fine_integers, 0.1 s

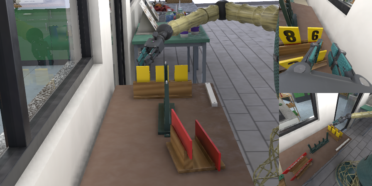R 776 -177 148, 46 75 -47, 86 -51 2, 30. Camera 709 1708 611, 5 -95 -31, -100 -4 -4
77650,-17674,14817,-20233,-11674,-12323,3002

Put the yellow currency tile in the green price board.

77601,-17400,14873,-21512,-10886,-12459,3003
